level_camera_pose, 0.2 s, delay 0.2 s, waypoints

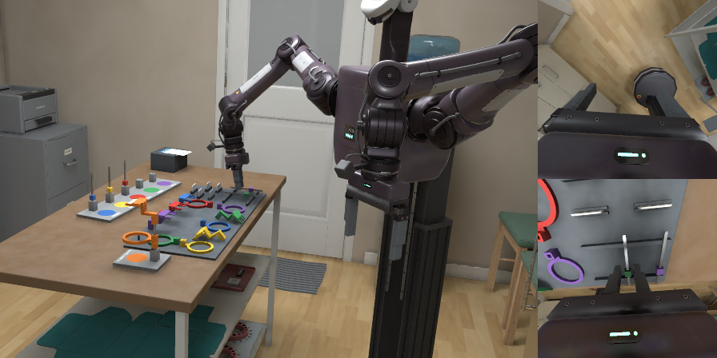R -73 605 1979, 17 98 -4, 21 0 98, 22. L 207 389 973, 0 100 0, -53 0 85, 110. Base. Camera 661, 1 28 96, 100 -5 0
R482651745517598496521500598022 L552597493500600500447500585110 B500500500

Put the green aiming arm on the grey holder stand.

R482655745527596494521500598022
